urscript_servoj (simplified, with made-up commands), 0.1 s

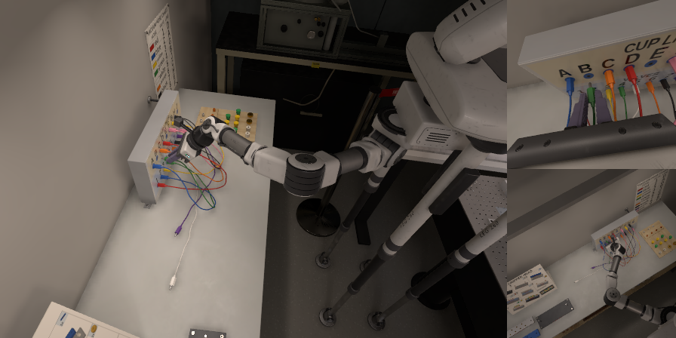R joints -44 101 105 94 123 51 -70, 942 -5 976, 71 3 -70, 4 -100 -1, 15. Torso joints 678. Base. Camera 646 717 1760, 0 -67 -74, -99 -9 9
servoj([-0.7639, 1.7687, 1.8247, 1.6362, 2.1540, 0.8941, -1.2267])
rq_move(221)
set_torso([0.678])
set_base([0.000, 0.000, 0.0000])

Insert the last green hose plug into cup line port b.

servoj([-0.7595, 1.7646, 1.8265, 1.6269, 2.1557, 0.8915, -1.2245])
rq_move(255)
set_base([0.000, 0.000, 0.0001])
